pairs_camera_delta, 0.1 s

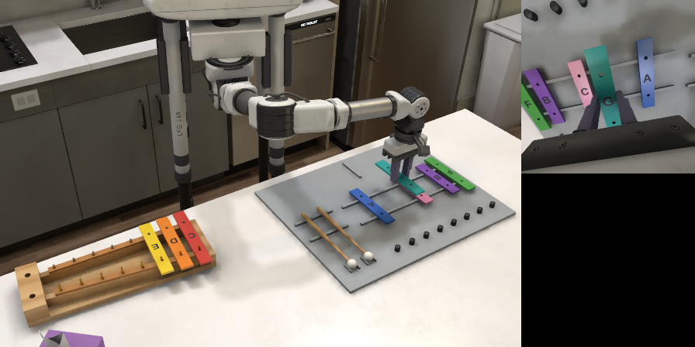R 375 6 1614, -1 82 58, -86 29 -42, 29. Base. Camera 1041, 0 -81 -59

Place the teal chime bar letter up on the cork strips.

position x=-38 y=-11 z=-28 rotation rx=+0.0 ry=+0.4 rz=+0.3 grip=-10 | base forward=+0 left=+0 turn_left=+0.0
